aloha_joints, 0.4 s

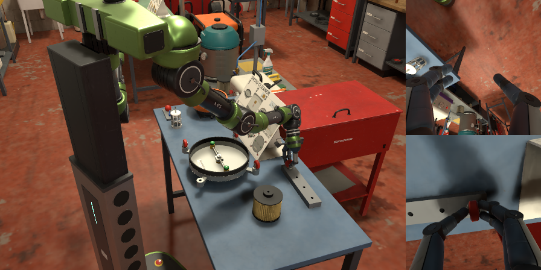R joints 1 40 39 -33 -96 -61, 652 -286 62, 3 5 -100, 48 88 5, 18, tips 0 -18 146, 12 17 147, -12 18 147. L joints 54 9 123 -31 -100 -131, 300 609 270, 13 8 -99, -42 91 2, 74, tips 0 46 146, 12 -45 147, -12 -45 146. Torso joints 776. Base. Camera -536 -1009 1099, 56 62 -55, 73 -68 -2
[0.951, 0.149, 2.144, -0.549, -1.743, -2.286, 0.59, 0.000, 0.046, 0.146, 0.012, -0.045, 0.147, -0.012, -0.045, 0.146, 0.023, 0.692, 0.685, -0.569, -1.683, -1.072, 0.14, 0.000, -0.018, 0.146, 0.012, 0.017, 0.147, -0.012, 0.018, 0.147, 0.776, 0.000, 0.000, 0.000]

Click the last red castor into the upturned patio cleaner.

[0.950, 0.149, 2.144, -0.549, -1.743, -2.286, 0.59, 0.000, 0.046, 0.145, 0.012, -0.046, 0.147, -0.012, -0.045, 0.146, 0.023, 0.692, 0.684, -0.569, -1.683, -1.072, 0.00, 0.000, -0.008, 0.142, 0.012, 0.009, 0.145, -0.012, 0.010, 0.145, 0.776, 0.000, 0.000, 0.000]
